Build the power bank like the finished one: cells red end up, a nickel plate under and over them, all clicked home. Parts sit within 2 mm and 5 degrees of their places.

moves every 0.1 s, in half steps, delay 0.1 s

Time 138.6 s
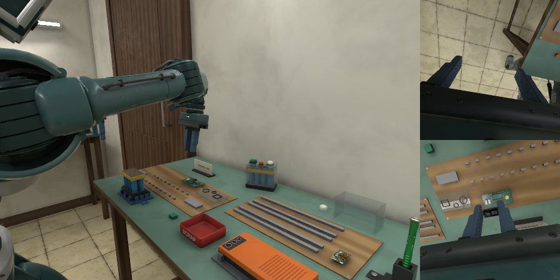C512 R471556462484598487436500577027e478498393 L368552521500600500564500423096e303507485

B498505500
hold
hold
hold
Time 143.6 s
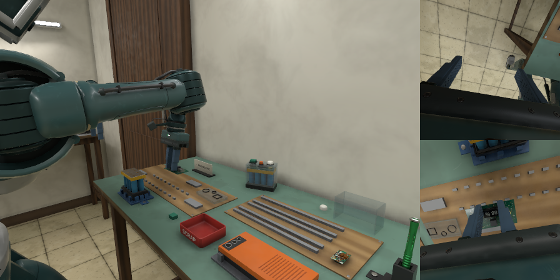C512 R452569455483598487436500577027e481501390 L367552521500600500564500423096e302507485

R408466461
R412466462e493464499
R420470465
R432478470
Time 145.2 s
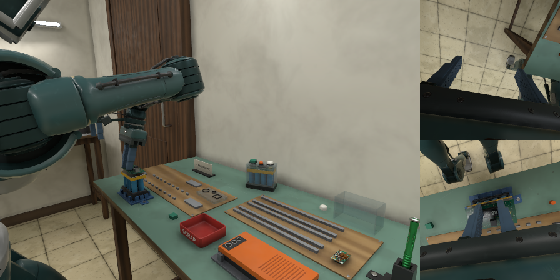C512 R423564443478596484438499578027e479497391 L367552521500600500564500423096e302507485

R500508500
hold
R500502500
hold
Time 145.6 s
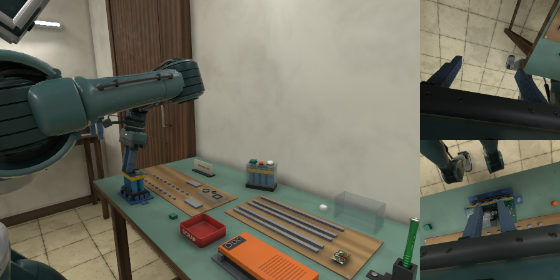C512 R423566443478596484438499578027e479498392 L367552521500600500564500423096e302507485

hold
R500498500501500498500
R498498499503500497500
R497500500502500494500
R497502500502498491500
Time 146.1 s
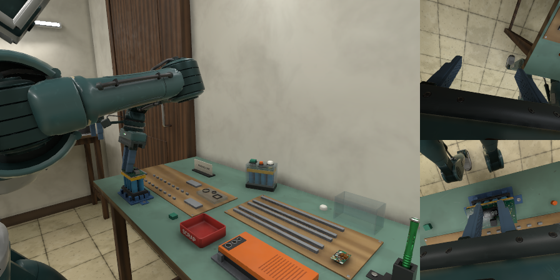C512 R423566442479597485438499578027e479497391 L367552521500600500564500423096e302507485

R497502500502498494500
R498504499
hold
hold
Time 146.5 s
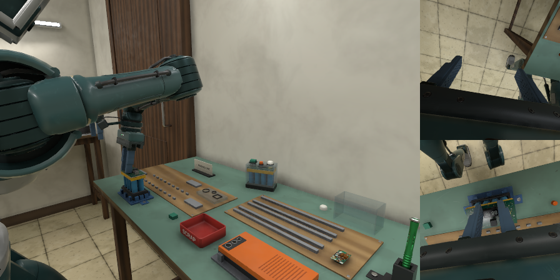C512 R423567442483598486437500578027e478496392 L367552521500600500564500423096e302507485

hold
R500500500500500500510
R500500500500500500506
hold
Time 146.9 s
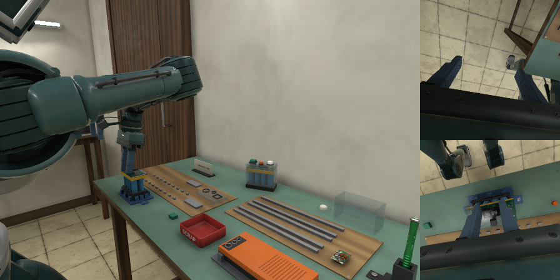C512 R423567442483598486437500578036e478496392 L367552521500600500564500423096e302507485

hold
R501490498501498498500
R503470500501492498500
R514460496503482500540
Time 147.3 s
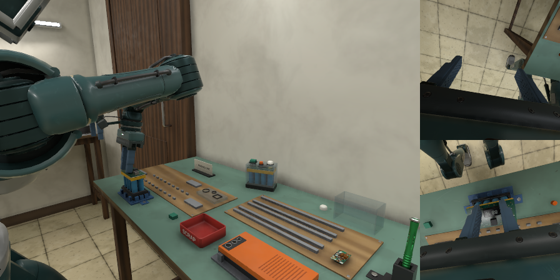C512 R423565442484598486436500577033e478496392 L367552521500600500564500423096e302507485

R530462491503470500540
R547472484506464499540
R555486480506462499540
R559496479506462499540
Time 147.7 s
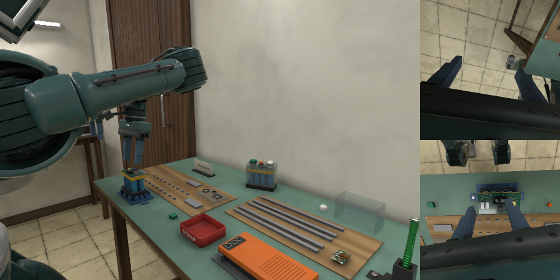C512 R430558440487598487421498561057e481492388 L367552521500600500564500423096e302507485

R562500481504462498540
R562500481504462498540
R561500480506462499500
R561498480504462501500
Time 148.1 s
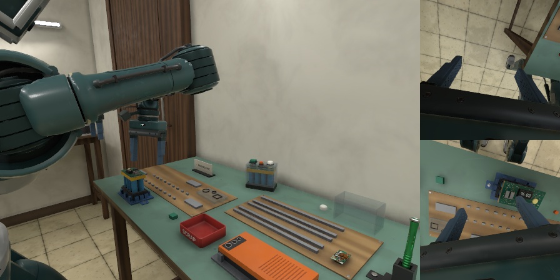C512 R445558435491599488406496533097e489493378 L367552521500600500564500423096e302507485

R561498480506462499500
R561498480506462499500
R561500480504462498500
R561500480504462498500
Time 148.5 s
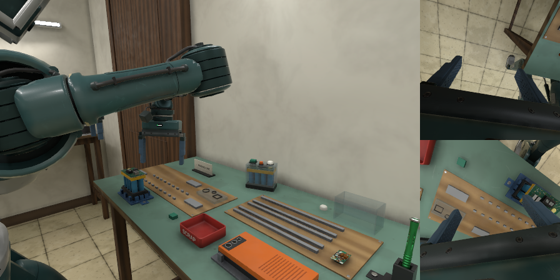C512 R458558431495599490400495506110e494494369 L367552521500600500564500423096e302507485

R562498481506462499500
R562498481506462499500
R561498480506462499500
R559500481506462499500
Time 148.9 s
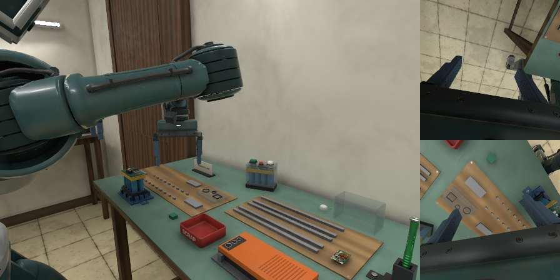C512 R470557428497600493402496481110e497495362 L367552521500600500564500423096e302507485

R561500480506462499500
R561500480506462499500
R561498480504462498500
R561498480504462498500
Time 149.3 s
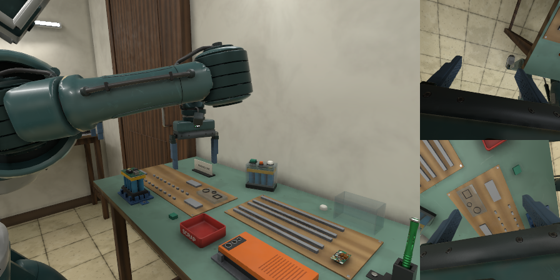C512 R482557423499600497411498454110e500497353 L367552521500600500564500423096e302507485

R561498480504462498500
R562500481503462497500
R562500481501462496500e502496476
R561498480499462494500
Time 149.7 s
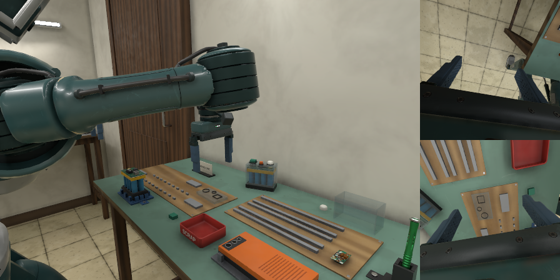C512 R496557419501600499427500431110e501499345 L367552521500600500564500423096e302507485

R559498481499462494500
R561500480499462494500
R561500480498462493500
R561498480498462493500
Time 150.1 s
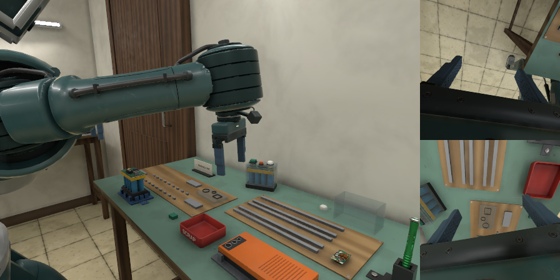C512 R509557415505600500449503414110e501499340 L367552521500600500564500423096e302507485

R559498481499462494500
R562498481499462494500
R562498481499462494500
R561500480499462494500
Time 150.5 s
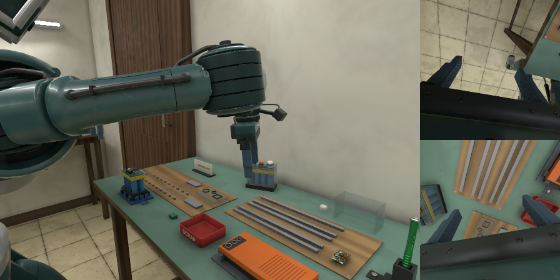C512 R522557411509600502476504403110e501499336 L367552521500600500564500423096e302507485

R561500480499462494500
R561498480499462494500
R559498481499462494500
R561500480498462493500
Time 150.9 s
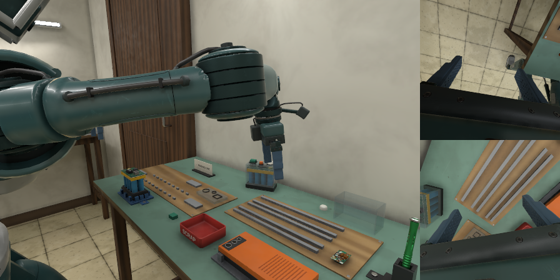C512 R535556407512599505503504400110e501501334 L367552521500600500564500423096e302507485

R561500480498460493500
R561498480501460493500
R561498480501462493500
R561500480499462494500
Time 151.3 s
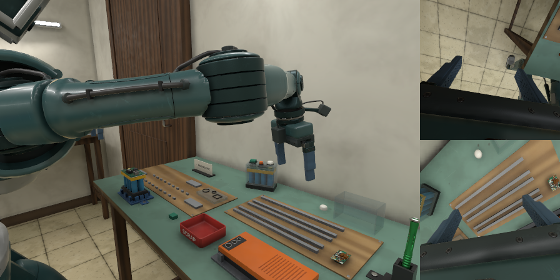C512 R548556403515599508532503405110e502502333 L367552521500600500564500423096e302507485

R561500483499462494500
R556498482499464494500
R550498484499470494500
R534500489498478496500
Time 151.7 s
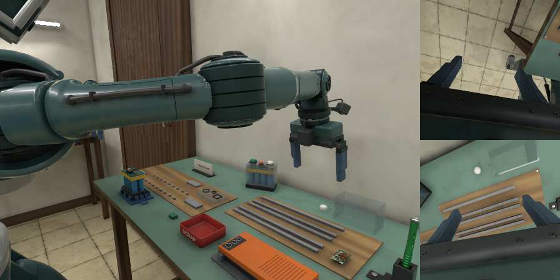C512 R560556398516598512556501417110e502503335 L367552521500600500564500423096e302507485

hold
R503500500
hold
hold
B502497500
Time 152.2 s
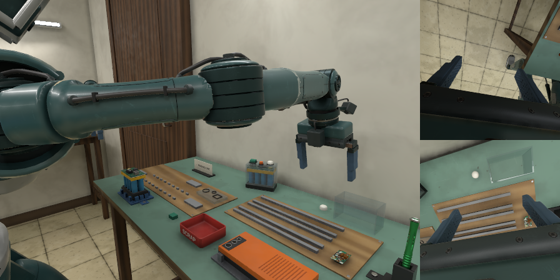C512 R564556398516598513561500421110e502503337 L367552521500600500564500423096e302507485

B509491500
B518483500
B525476500
B527473500
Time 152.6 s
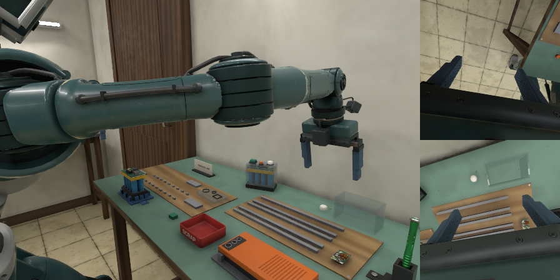C512 R568556397516598513561500421110e507503336 L372552521501600500564500423096e306507485

B526475500
B520480500
B511489500
hold
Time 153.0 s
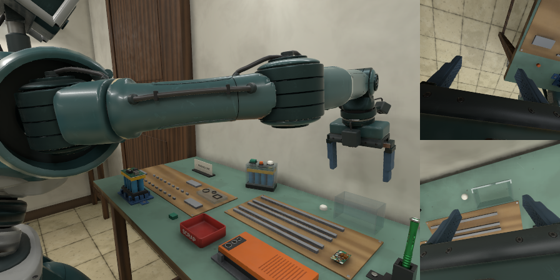C512 R584557396516598513561500421110e522503335 L387552520500600500564500423096e321507484

hold
hold
hold
hold
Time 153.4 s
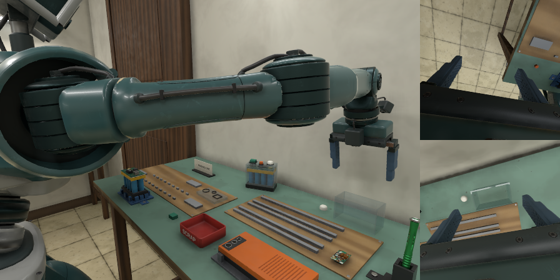C512 R584556396516598513561500421110e523503335 L388552520500600500564500423096e322507483

hold
hold
hold
R502516501
R500532503
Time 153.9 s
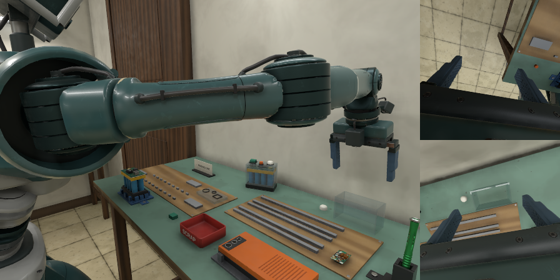C512 R584556396516598513561500421110e523503335 L388552519500600500564500423096e322507483

R499544504
R499546504
R500542503
R502534501
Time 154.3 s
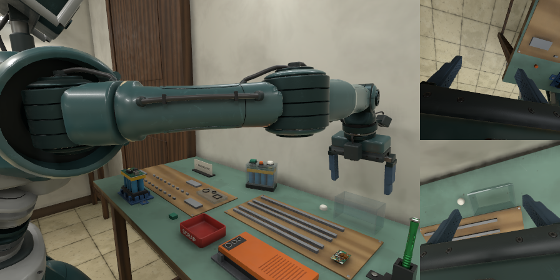C512 R584567397516598513561500421110e523508336 L388552519500600500564500423096e322507483

R500520500
hold
hold
hold
R503508497
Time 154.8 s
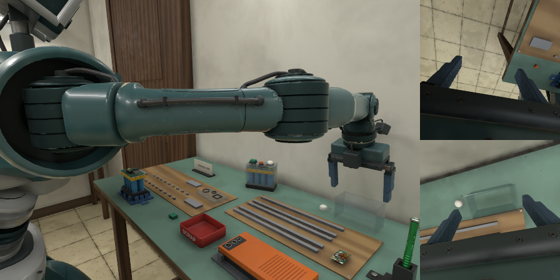C512 R584569397516598513561500421110e523509336 L388552519500600500564500423096e322507483

R505514497
R504518498
R502516501
R500520500
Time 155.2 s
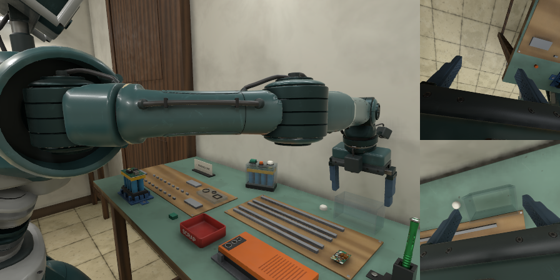C512 R585572396516598513561500421110e523510336 L388552519500600500564500423096e322507483

R501524498
R501528498
R500528500
R500520500
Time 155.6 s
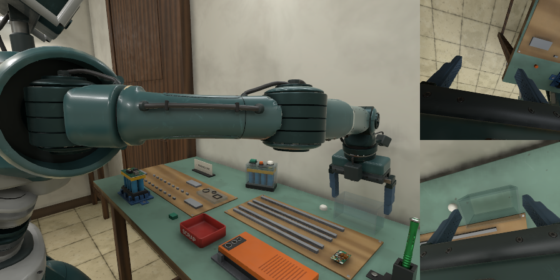C512 R585578396516598513561500421110e523513337 L388552519500600500564500423096e322507483

R500510500
hold
hold
R500500500500500500482
hold
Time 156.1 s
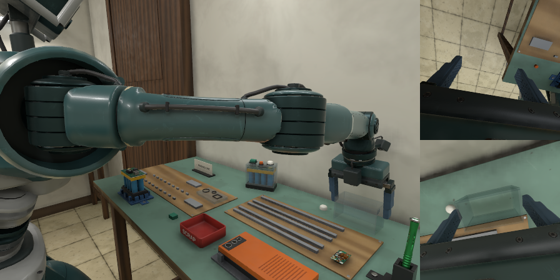C512 R585579396516598513561500421110e523514337 L388552519500600500564500423096e322507483

hold
hold
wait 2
R497490500500500500494
R493470502
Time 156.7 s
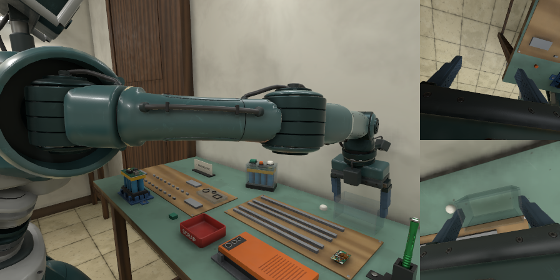C512 R585579396516598513561500421097e523514337 L388552519500600500564500423096e322507483

R475462508
R448470517
R420478525
R403482529
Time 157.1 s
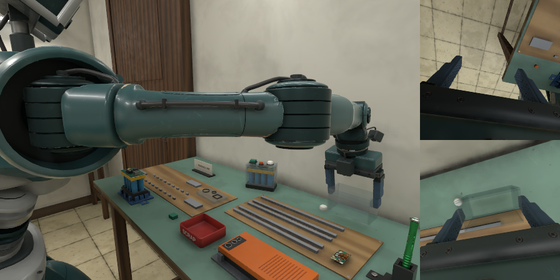C512 R579573398516598513561500421097e523510333 L388552519500600500564500423096e322507483

R395482533
R393484536
R393482536e500482500
R391482535
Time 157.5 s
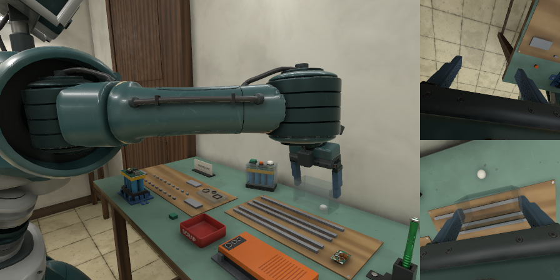C512 R558569405517598513561500421097e522508327 L388552519500600500564500423096e322507483

R392484533
R393484536500498500500
R393482536
R393482536
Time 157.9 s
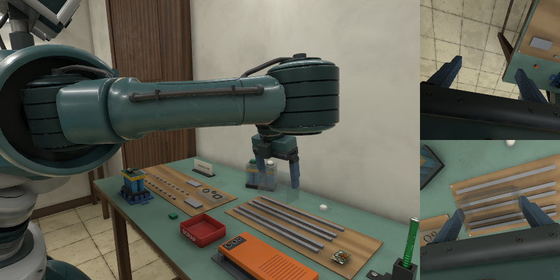C512 R535566412517598513562500421097e523505330 L388552519500600500564500423096e322507483

R391482535
R391482535e498484553
R393484536e494480565
R394484535
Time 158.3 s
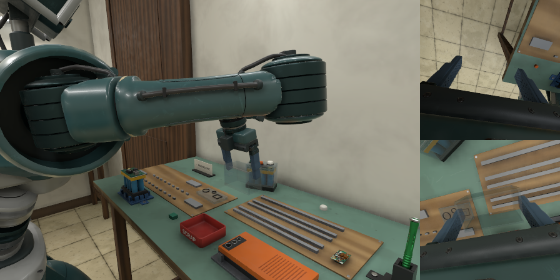C512 R512562419517598513562500421097e523502339 L388552519500600500564500423096e322507483

R394482535
R392482533
R391482535
R393482536502498501500
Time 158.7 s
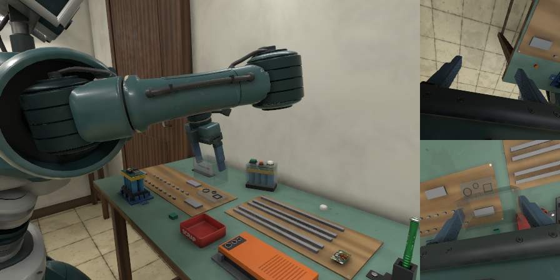C512 R489558426516598512562500421097e520499355 L388552519500600500564500423096e322508483

R393484536
R394484535
R394482535
R391482535
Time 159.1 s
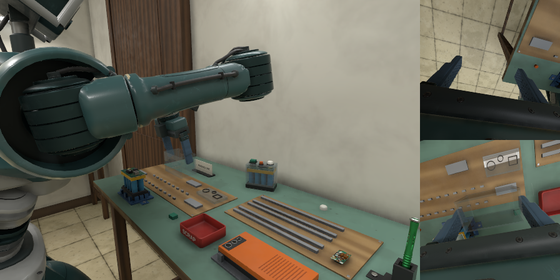C512 R466554434516598513562500422097e511496374 L388552519500600500564500423096e322508483

R393482536
R394484535500498500500
R401486533
R410488527
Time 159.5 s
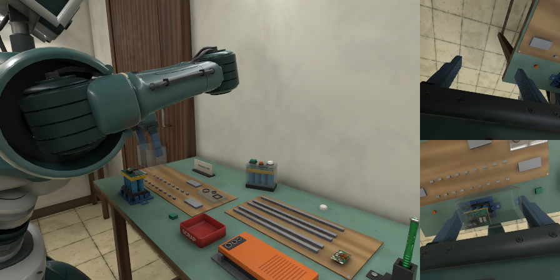C512 R443551441516598513563500422097e496493392 L388552519500600500564500423096e322508483

R434502521
R460520514
R482526506
R493516502
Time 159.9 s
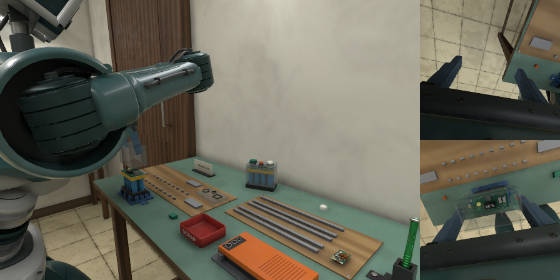C512 R428552446516598513563500422097e484493401 L388552519500600500564500423096e322508483

hold
hold
hold
R501502498
R500506497503500500500
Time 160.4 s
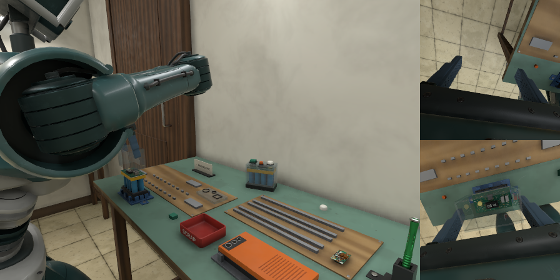C512 R427553446516598513563500422097e484494401 L388552519500600500564500423096e322508483

R500506497
R501506498
R502510501
R500516500
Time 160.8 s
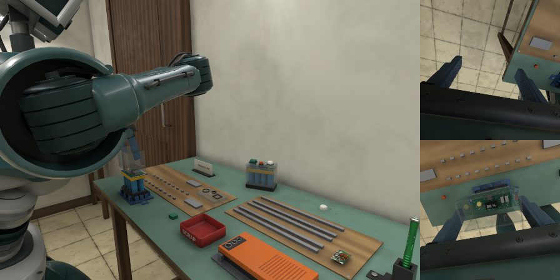C512 R427555445516598514563501422097e484494401 L388552519500600500564500423096e322508483

R500518500
R500518500
R500516500
R500514500
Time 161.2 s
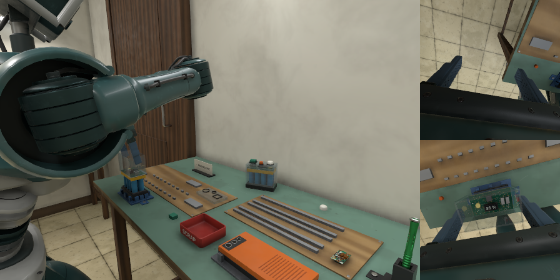C512 R427558445516598514563501422097e484496401 L388552519500600500564500423096e322508483

R500508500
hold
R500500500
hold
R500502500
R500518500
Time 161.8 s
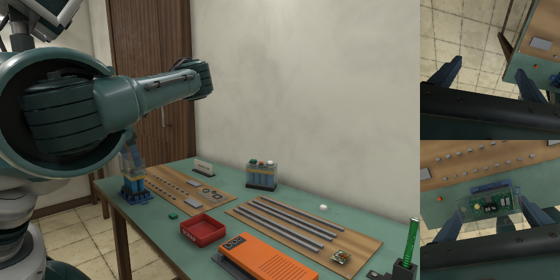C512 R427560445516598514563501422097e484497402 L388552519500600500564500423096e322508483

R502534501
R502540501
R500536500
R500530500
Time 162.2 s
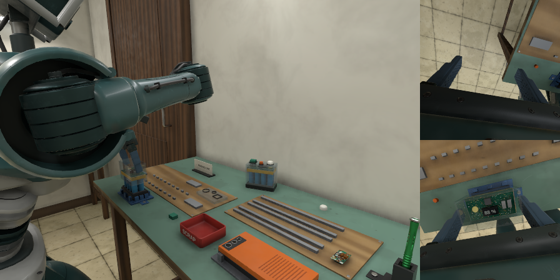C512 R427566445516598514563501422097e484500402 L388552519500600500564500423096e322508483

R500524500
R500516500
R500512500
R500514500
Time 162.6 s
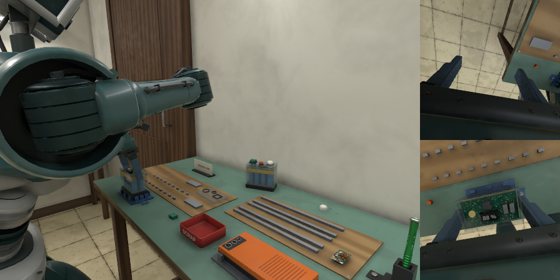C512 R427571445516598514563501422097e484502403 L388552519500600500564500423096e322508483

R502518501
R502524501
R502534501
R502538501
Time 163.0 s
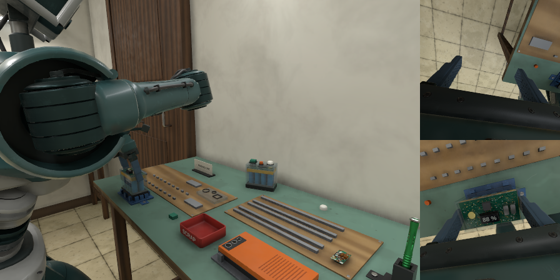C512 R427572445516598513563500422097e484503403 L388552519500600500564500423096e322507483

R502540501
hold
R502536501
R502522501
R500506500
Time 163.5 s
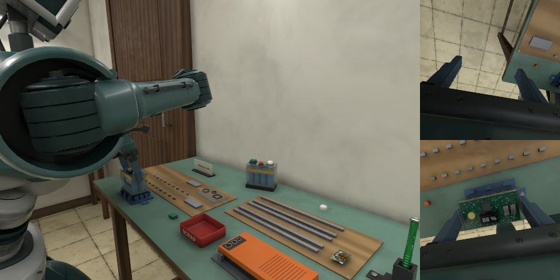C512 R427572445517598514563501422097e483503403 L388552519500600501564500423096e322507483

R500498500
R500494500
hold
hold
